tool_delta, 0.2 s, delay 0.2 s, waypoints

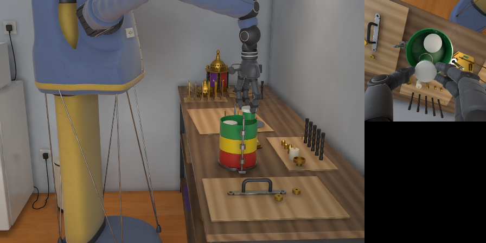R 251 439 1667, 3 100 1, -32 0 95, 48, tips 0 -36 177, 15 33 178, -15 35 178. Base. Camera 677, 0 29 96, 100 0 0

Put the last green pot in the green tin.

R511503540503494500486t500509498i500496499m500494499 B500500500
